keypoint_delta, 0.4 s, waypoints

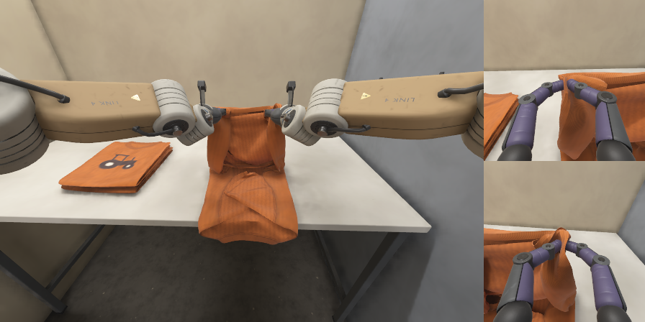R 123 174 589, -1 16 99, 100 -1 2, 0, tips 0 -10 144, 0 6 143. L -102 171 593, 0 15 99, 100 0 1, 0, tips 0 11 143, 0 -5 142. Base. Head 0 31. Camera 1218, 0 53 85, 100 0 0

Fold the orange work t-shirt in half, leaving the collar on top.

R501528463505481502496482502t500528482i500462471 L502528463498482502498482502t500472483i500535475 B500500500 E500501
